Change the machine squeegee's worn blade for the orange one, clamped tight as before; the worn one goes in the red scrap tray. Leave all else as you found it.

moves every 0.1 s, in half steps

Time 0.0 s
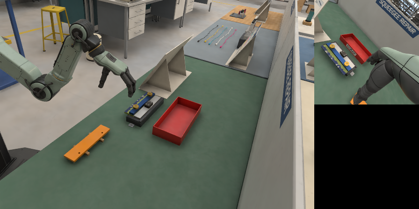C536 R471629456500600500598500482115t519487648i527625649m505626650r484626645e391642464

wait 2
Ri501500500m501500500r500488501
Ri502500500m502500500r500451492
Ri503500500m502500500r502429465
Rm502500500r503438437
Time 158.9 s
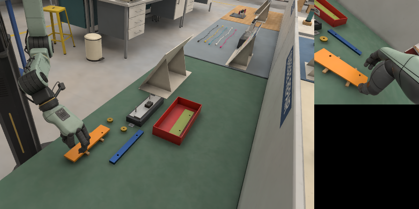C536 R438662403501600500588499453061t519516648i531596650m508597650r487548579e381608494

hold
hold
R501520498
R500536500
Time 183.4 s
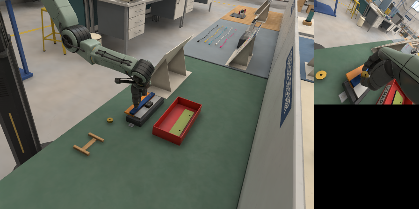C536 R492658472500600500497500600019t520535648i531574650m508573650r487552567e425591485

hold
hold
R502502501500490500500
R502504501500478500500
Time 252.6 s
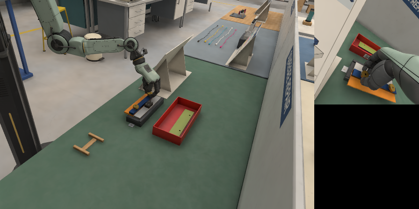C536 R508662502500600501576500435019t519536649i531575650m508574650r486552568e395608516

R504500502498548499500
R504500502498534499500
R504500502499518502500
hold
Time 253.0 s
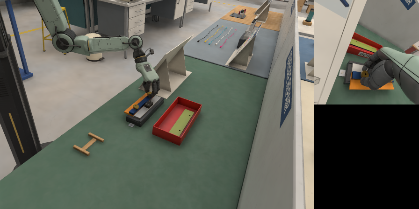C536 R508662502500600500560500420019t520536648i531575650m508574650r486552568e400607518

hold
R502500501500498500500t502507499i500497500m500498499
R502500501500492500500t500502500i500499500m500499500
R504500500500480500500t500499500i500501500m500501500
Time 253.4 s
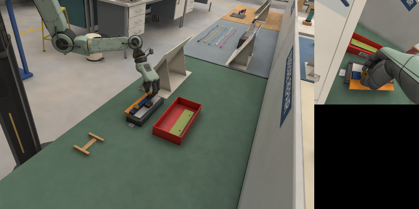C536 R508662502500600500564500423021t519535649i531575650m508574650r486552568e400607517

R502500501500468500500
R502500501500456500500t500500499i500501500m500501500
R500502500500446500500t500500499i500502500m500501500
R500500500500444500500t500497500i500504500m500503500
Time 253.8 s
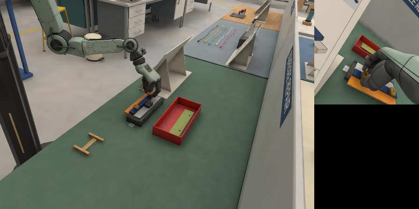C536 R508662503500600500587500451024t520533648i531577650m508576650r486552568e395608515

R498500499500444500500t500497500i500503500m500504500
R501500498501446498500m500503500
R501500498501448498500t500499500m500502500r500498504
R498500499500448500500t500501500i500501500r500497507
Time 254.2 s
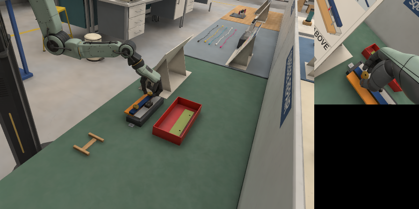C536 R509662502500600500599500485030t519531648i531579650m508580650r486551568e393608513

R498500499500446500500m500501500r501497508
R500500500502444501500r500499507
R500502500502444501500r500500505
R500502500502442501500
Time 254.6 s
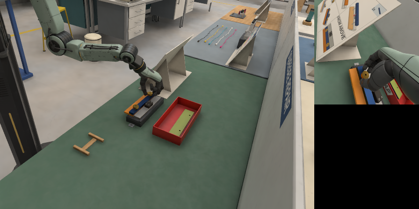C536 R508662503500600500594500533030t520532648i531580650m508581650r486548578e397607510

R501500498502438501500r500500502
R501500498500434500500
R500500500500432500500
R498500499501426503500
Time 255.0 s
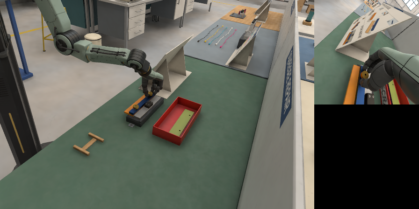C536 R509662502501600500565500576030t520532648i531580650m508581650r486548580e408603504

R500500500501422503500
R500500500499420502500
R500500500499422502500
R500498500501424503500
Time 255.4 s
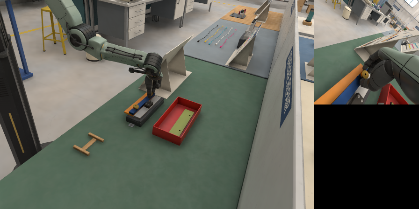C536 R509662502501600500510500599030t520532648i531580650m508581650r486548580e427593498

R498498499500430504500
R499498502498434504500
R499498502499444502500
R500498500499458502500
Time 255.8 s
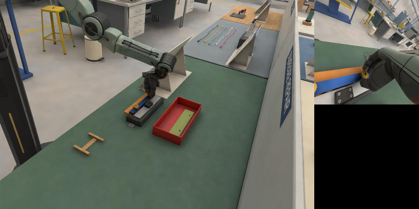C536 R509662503500600501464500593030t520532648i531580650m508581650r486548580e444579496

R498498499499476502500
hold
hold
hold
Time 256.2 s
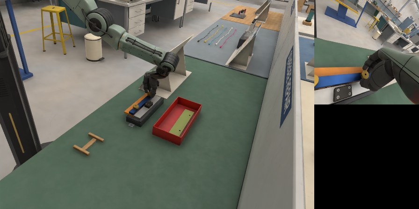C536 R508662502500600500458500591030t520532648i531580650m508581650r486548580e448575496

Ri500499500m500498500
R500500500498502499500t500504500i500496500m500495500
Ri500495500m500495500
R499500502500502500500t500504500i500495500m500494500
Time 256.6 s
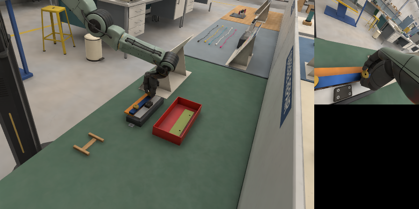C536 R509662502500600500459500591023t520534649i531577650m508576650r486548580e447576497

R499500502500506500500t500501500i500495500m500494500
R500502500500510500500t500499500i500499500m500494500
R500502500500520500500t500504499i500499499m500499499
R501500498500534500500t501509498i499498499m500498498r500500497
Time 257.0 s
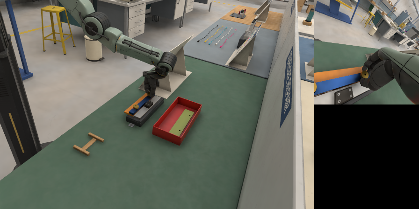C536 R509662503500600499471501596022t519534649i531575650m508573651r486548580e444579497

R499500497500548500500t501512497i499495498m500497497r500500496
R498500499500560500500i499495499
R497500501501570498500i499494499m500496498r500500497
R497500501501578498500t503509498r500500497
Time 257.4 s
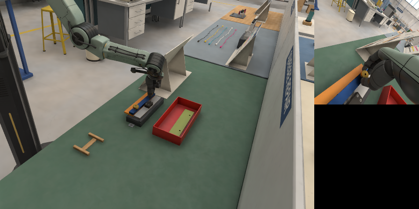C536 R509662502500600500519500598020t518536648i531575650m508574649r486548575e429591497

R497500501500580500500r500500497
R499502502500580500500t504510498r500501497
R499502502501578498500r500501497
R499500502499574497500
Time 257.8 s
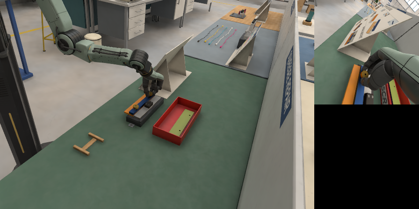C536 R508662502499600500572500569020t518535648i531575650m508573649r486549571e411602503

R499500502499570497500r500501497
R499500502499566497500
R501500503498562499500
R501500503498560499500r500501498
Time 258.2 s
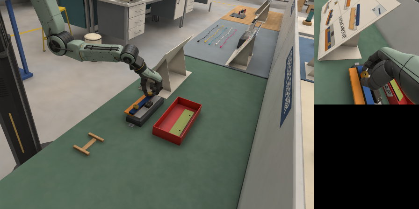C536 R508662502499600500597501526020t519535648i531575650m508573649r486550569e398607509

R501500503498556499500
R501500503498554499500
R501500503498554499500
R501500503498554499500
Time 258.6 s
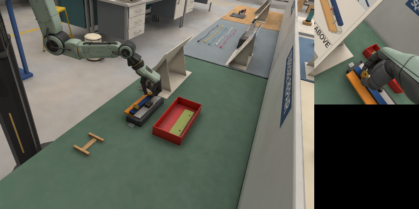C536 R508662502500600500599500489020t519535649i531575650m508573649r486551567e393608513

R501500503500554500500
R503500504500554500500
R503500504498556499500
R503500504497558501500
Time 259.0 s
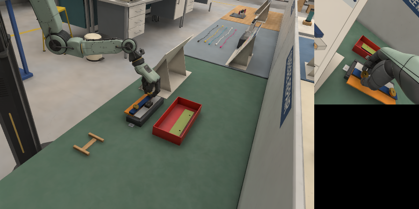C536 R508662502500600501583500444020t519535648i531575650m508573649r486551567e394608515

R504500502497556501500
R504500502497548501500t505510497m499497499r500501500
R504500502499534502500
R504500502500518500500
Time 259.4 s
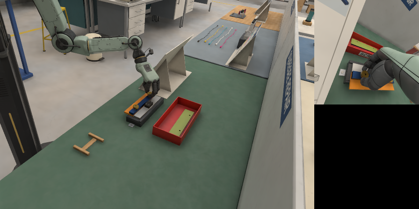C536 R508662502500600500562500422020t519535648i531575650m508573649r486552567e400607517

hold
hold
R504500502499498502500t502509498
R504500502499492502500t501504499i500498499m500499500
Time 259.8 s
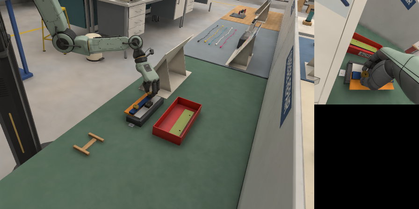C536 R508662502500600500561500421019t521535648i531575650m507573649r486552567e400606518

R504500502500480500500t500499500i500501500m500501500
R502500501500468500500
R502500501500456500500t500499500i500501500m500501500
R500500500500446500500i500501500m500501500
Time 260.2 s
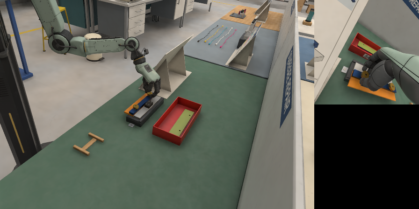C536 R508662503500600500581500441023t521533648i531576650m507575650r486552567e396608516

R500500500500442500500t500498500i500502500m500502500
R500500500500444500500t500497500i500503500m500503500
R501500498501446498500i500503500
R499500497501448498500t499499500i500504500m500503500r500498504
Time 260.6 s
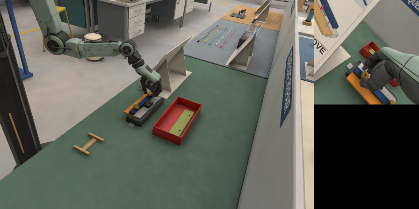C536 R509662502500600500598500480029t521531648i531579650m507578650r486552567e393608514

R498500499500448500500t499501500i500502500m501503500r500497507
R500500500502446501500r500497509
R500502500502444501500r500498508
R501500498500444500500
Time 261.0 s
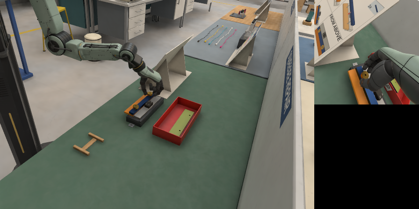C536 R508662503500600500597500522030t520532648i531581650m508581650r486548577e396608511

R500500500500442500500r500500503
R500500500502438501500
R498502499502434501500
R501500498501432503500
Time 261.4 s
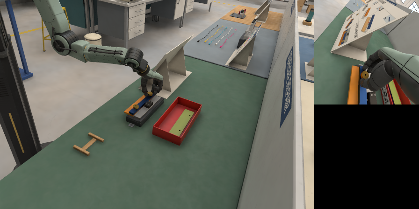C536 R508662503501600500579500561030t520532648i531581650m508581650r486548579e405605506

R501500498501426503500
R500500500501422503500
R500500500499422502500
R500498500499422502500
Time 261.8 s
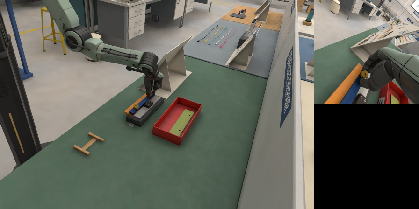C536 R509662502501600500532500595030t520532648i531581650m508581650r486548579e422596499

R497498501501424503500
R497500501501430503500
R500500500499436502500
R500498500499446502500
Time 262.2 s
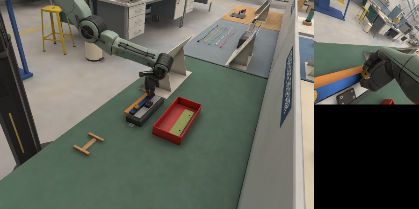C536 R509662502501600501478500598030t520532648i531581650m508581650r486548579e440583496

R499498502498458504500
R497498501497474501500
R498498499499490502500
R497500501499498502500
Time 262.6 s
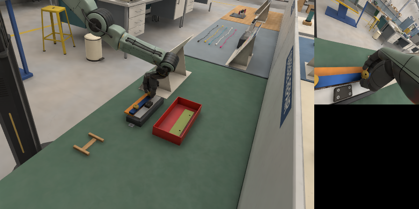C536 R508662502500600500458500591030t520532648i531581650m508581650r486548579e448575496

hold
R500500500
hold
Ri500499500m500499500
Rt500503500i500495500m500496500
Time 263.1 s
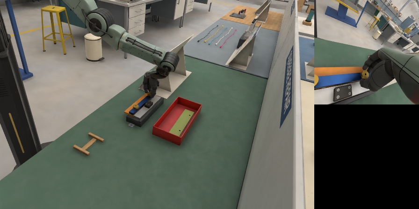C536 R509662502500600500458500591030t520532648i531581650m508581650r486548579e448575497

R500500500500502500500t500504500i500494500m500495500
Ri500494500m500495500
R500500500500502500500t500503500i500494500m500495500
R500500500500504500500t500498500i500499499m500495500
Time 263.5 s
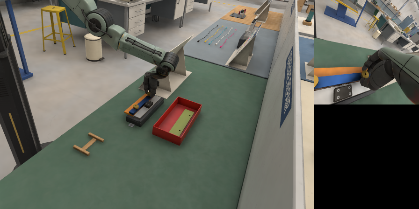C536 R509662502500600500459500591022t520534649i531575651m508575650r486548579e448575496

R500500500500508500500t500502499i499497499m500499499
R500500500500518500500t500506498i499496498m500498498r500500498
R501500498500530500500t501510498i499495499m500498498r500500496
R501500498501544498500t501507499i499496499
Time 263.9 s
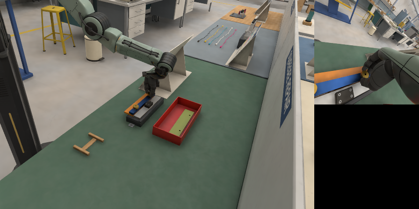C536 R509662503500600499469500595021t519535648i531575650m508575649r486548578e443580496

R500500500501558498500r500500496
R500500500500566500500t501506499i499494499m499497499r500500497
R500500500500572500500t501508498i499494498r500500497
R500500500501576498500t501509498m500496499r500501497
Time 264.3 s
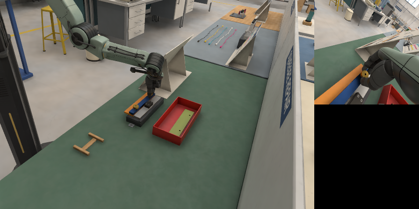C536 R509662502499600500522501598020t520535648i531575650m508575649r486548573e427593498

R499500502501578498500r500501497
R499500502498578499500m500497499r500501497
R500500500498574499500r500501497
R500500500501570498500
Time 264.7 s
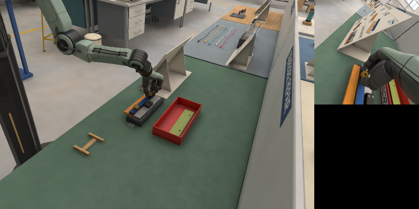C536 R508662502499600500573501568020t519535648i531574650m508574649r486550569e409603504

R499500502501566498500
R499500502498564499500t502509498r500502499
R502500501498562499500
R502500501498558499500
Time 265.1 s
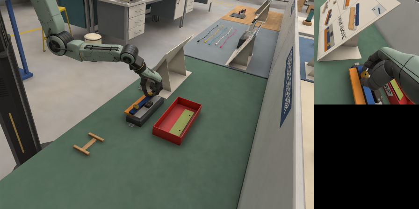C536 R508662502499600501597500524020t519535648i531574650m508574649r486552568e397607510

R501500503498554499500
R501500503498552499500
R502500501498554499500
R502500501500554500500
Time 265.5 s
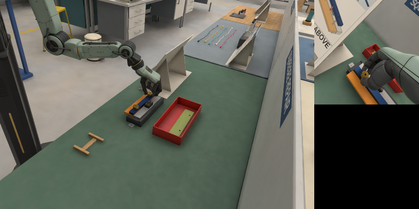C536 R508662502500600501599500488020t519535648i531574650m508574649r486552567e392608513

R502500501499554502500
R502500501497554501500
R502500501497556501500
R502500501499558502500
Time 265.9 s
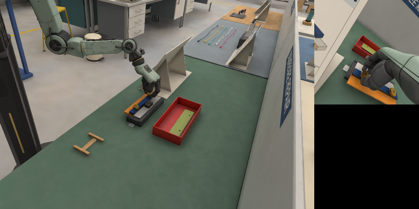C536 R508662502501600501582500443020t519535648i531574650m508574649r486552567e394608515

R502500501499552502500
R502500501497542501500
R502500501497524501500
R502500501499508502500
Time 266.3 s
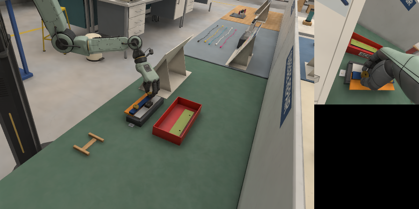C536 R508662502501600500561499421020t519535648i531574650m508574649r486552567e400607517

hold
hold
R502500501499498502500t502506498i499497499m500498499
R502500501499494502500t500501500i500499500m500499500
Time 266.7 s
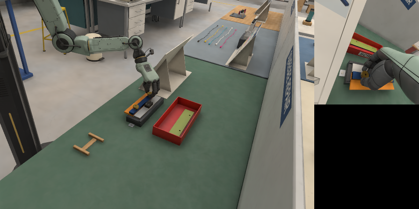C536 R508662502501600500560500420020t519535648i531574650m508574649r486552567e400607518

R502500501499482502500t500499500i500501500m500501500
R502500501500468500500
R500500500500454500500t500499500i500502500m500501500
R498500499500446500500i500502500m500502500
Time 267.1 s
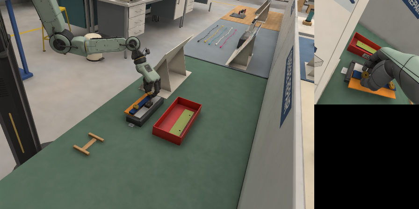C536 R509662503500600500578500437023t519533649i531575650m508575650r486552567e396607516

R498500499500444500500t500497500i500504500m500504500
R498502499500444500500i500503500
R500502500501446498500r500500501
R500500500503448499500t501500500i500502500m500502500r500498505
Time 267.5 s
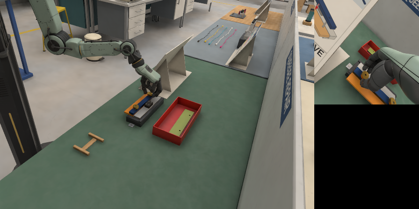C536 R509662503500600499595500470029t519531649i531579650m508579650r486552567e393608514

R498500499502446501500t501501500r500499506
R498502499500446500500r500499506
R501502498500446500500i500501500r500499506
R501500498502444501500r500498505
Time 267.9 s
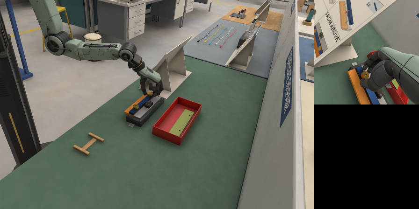C536 R509662503500600499599500517030t519531649i531580650m508580650r486550575e395608511

R500500500502442501500r500498505
R500500500502438501500
R498500499502434501500
R500500500500432500500
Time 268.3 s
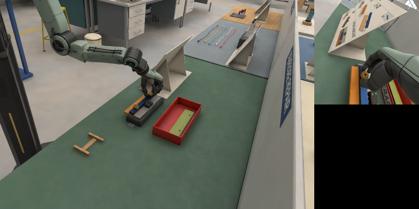C536 R509662503500600500583500555030t519531649i531581650m508580650r486548580e405605506

R500500500499426502500
R500500500501420503500
R501500498501420503500
R500500500501422503500
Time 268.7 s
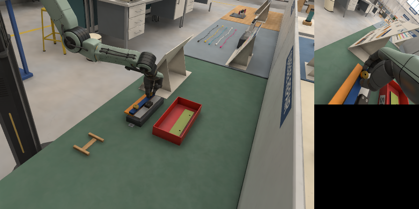C536 R509662503501600500539500592030t519531649i531581650m508580650r486548580e422596499

R497498501501424503500
R497498501499432502500
R499498502499438502500
R500498500498446504500
